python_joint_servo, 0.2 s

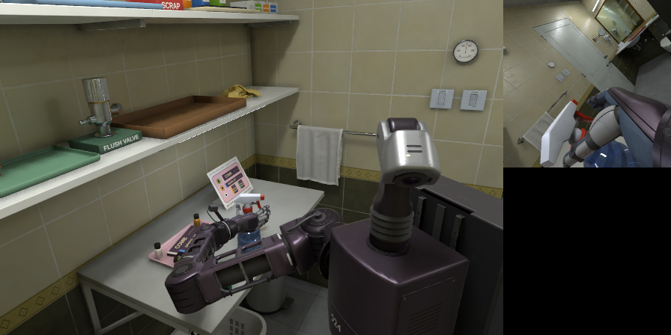R joints 74 8 106 106 11 43 12, 82 -568 1023, -55 -84 0, -84 55 0, 81, tips 13 -10 103, 18 89 104, 3 90 105, -10 90 102, -24 88 86. Torso joints 641. Base. Camera 429 375 1564, -32 -87 -37, -93 36 -4
arm.servo_j([1.284, 0.143, 1.853, 1.857, 0.187, 0.743, 0.213])
arm.gripper.move(0.081)
arm.move_thumb(0.013, -0.010, 0.103)
arm.move_index(0.018, 0.089, 0.104)
arm.move_middle(0.003, 0.090, 0.105)
arm.move_ring(-0.010, 0.090, 0.102)
arm.move_little(-0.024, 0.088, 0.086)
torso.move(0.641)
base.move(0.000, 0.000, 0.000)

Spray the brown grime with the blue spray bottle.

arm.servo_j([1.272, 0.211, 1.852, 1.814, 0.186, 0.718, 0.205])
